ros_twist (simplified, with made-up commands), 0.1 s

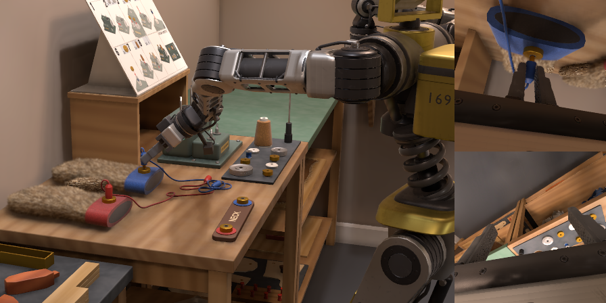R 301 -355 1042, 0 0 -100, 0 100 0, 110. L 654 100 883, 68 27 -68, -37 93 0, 14. Base. Camera -531 1481 1453, 54 -79 -29, -82 -57 2

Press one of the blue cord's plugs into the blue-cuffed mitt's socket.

right_twist: {linear: {x: 0.000, y: 0.000, z: 0.000}, angular: {x: 0.00, y: 0.00, z: 0.00}}
right_gripper: {position: 0.110}
left_twist: {linear: {x: -0.005, y: 0.003, z: -0.038}, angular: {x: -0.02, y: 0.04, z: 0.00}}
left_gripper: {position: 0.000}
cmd_vel: {linear: {x: 0.000, y: 0.000}, angular: {z: 0.00}}
